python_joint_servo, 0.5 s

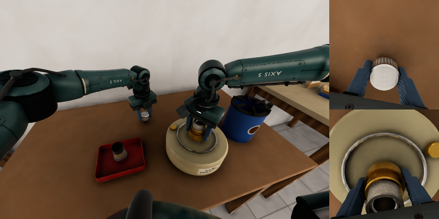R joints 117 46 -114 120 -76 78 120, 381 -169 106, 0 0 -100, 77 63 0, 57. L joints 97 3 -110 56 -73 78 -106, 563 14 39, 0 0 -100, 40 -91 0, 41. Torso joints 261. Base. Head -9 39. Camera 114 -13 440, 77 -12 -63, -15 -99 0
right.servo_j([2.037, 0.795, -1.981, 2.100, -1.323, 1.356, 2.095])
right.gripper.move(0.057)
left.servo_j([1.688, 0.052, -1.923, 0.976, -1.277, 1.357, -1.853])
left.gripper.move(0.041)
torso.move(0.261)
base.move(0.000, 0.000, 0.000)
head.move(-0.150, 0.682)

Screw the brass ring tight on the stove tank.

right.servo_j([2.086, 0.771, -2.037, 2.098, -1.309, 1.325, 2.843])
right.gripper.move(0.072)
left.servo_j([1.689, 0.052, -1.923, 0.977, -1.276, 1.358, -1.853])
left.gripper.move(0.031)
